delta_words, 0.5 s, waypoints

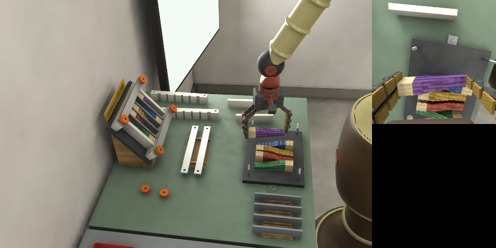R 196 954 1041, -1 100 -1, 100 1 3, 123. Base. Camera 1022, -6 65 76, 100 8 0

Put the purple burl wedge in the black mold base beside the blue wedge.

R right 28 down 38 away 11 cw 12 tipright 1 close 10
